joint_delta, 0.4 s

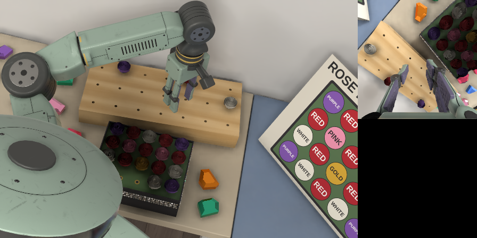R joints -59 106 73 98 70 104 67, 703 59 153, -1 -1 -100, -94 35 1, 42. Torso joints 535. Base. Camera -137 -300 1261, 56 23 -79, 54 -83 13

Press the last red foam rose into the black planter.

R607497559267564505628500 B500500500
